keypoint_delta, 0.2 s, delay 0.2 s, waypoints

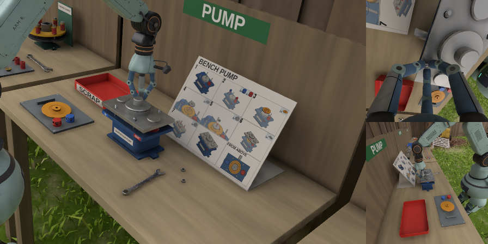R -73 614 1285, 1 100 -9, -84 -4 -55, 9, tips 0 -13 146, 11 6 147, -10 6 146. Base. Camera 758, 6 48 88, 99 -12 0

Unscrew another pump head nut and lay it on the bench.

R499497500494500496507502507t500503499i498498499m502499499 B499500500
